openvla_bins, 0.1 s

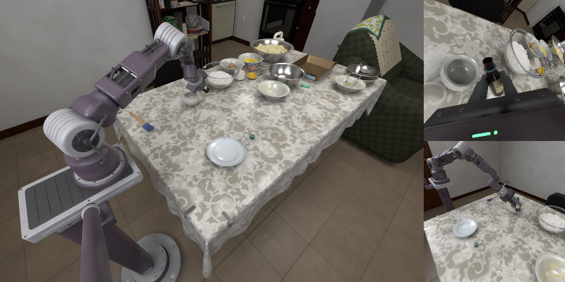R -58 -308 997, 13 -11 99, 61 -78 -16, 32. Camera 1387, 0 -69 -73

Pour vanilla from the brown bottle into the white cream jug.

128 130 130 127 138 118 62
